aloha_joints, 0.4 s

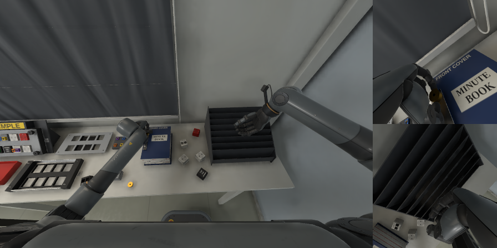R joints 20 76 -23 115 97 -80 122, 500 -249 253, -3 87 -50, 2 -50 -87, 13, tips 17 32 123, 25 62 125, 6 61 125, -14 62 121. L joints 5 31 -24 106 8 -66 39, 559 245 103, -1 0 -100, -100 -9 1, 12, tips 17 -24 107, 25 -61 109, 6 -43 74, -13 -40 66. Torso joints 722. Base. Head 0 50. Camera 126 1 722, 64 0 -77, 0 -100 0
[0.093, 0.539, -0.422, 1.843, 0.145, -1.160, 0.676, 0.13, 0.017, -0.024, 0.107, 0.025, -0.061, 0.109, 0.006, -0.043, 0.074, -0.013, -0.040, 0.066, 0.355, 1.320, -0.398, 2.003, 1.693, -1.394, 2.133, 0.14, 0.017, 0.032, 0.123, 0.025, 0.062, 0.125, 0.006, 0.061, 0.125, -0.014, 0.062, 0.121, 0.722, 0.000, 0.000, 0.000, -0.002, 0.880]

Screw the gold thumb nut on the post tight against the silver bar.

[0.272, 0.871, -0.494, 1.756, 1.111, -0.951, -0.367, 0.00, 0.018, -0.033, 0.105, 0.025, -0.055, 0.105, 0.006, -0.043, 0.071, -0.013, -0.040, 0.063, 0.353, 1.322, -0.397, 2.004, 1.693, -1.393, 2.133, 0.14, 0.017, 0.032, 0.123, 0.024, 0.062, 0.125, 0.006, 0.061, 0.125, -0.014, 0.062, 0.121, 0.722, 0.000, 0.000, 0.000, -0.002, 0.880]
